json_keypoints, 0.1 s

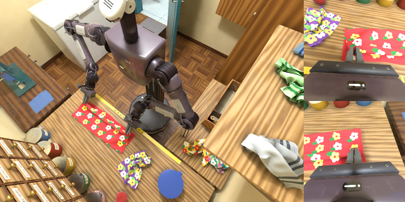R 422 -262 901, 77 3 -64, 4 -100 0, 3. L 387 154 900, 77 2 -64, 4 -100 0, 7. Base. Camera 424 449 1879, -30 -29 -91, -63 78 -4
{"right": {"points": [330.6, -266.0, 977.8, 422.0, -250.5, 900.7, 422.9, -273.1, 900.6]}, "left": {"points": [295.3, 151.5, 977.2, 387.9, 140.8, 900.4, 386.9, 168.2, 900.3]}, "base": [0.0, 0.0, 0.000]}

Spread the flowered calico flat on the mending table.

{"right": {"points": [314.2, -267.9, 957.8, 412.7, -251.4, 890.1, 413.7, -275.4, 890.0]}, "left": {"points": [278.3, 151.3, 957.2, 377.6, 141.9, 889.1, 376.7, 168.1, 889.2]}}
